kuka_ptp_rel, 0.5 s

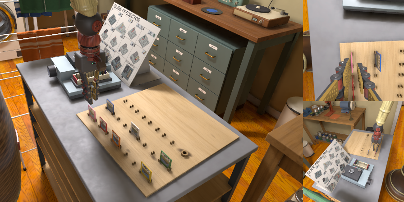R joints -23 26 41 99 2 14 -80, 463 183 108, 0 1 -100, 98 18 1, 15. Torso joints 396. Base. Camera 226 -590 671, 44 68 -58, 87 -48 10

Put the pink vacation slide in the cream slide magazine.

PTP_REL {A1 0.33, A2 0.86, A3 0.54, A4 -0.41, A5 0.14, A6 -1.01, A7 -0.47}
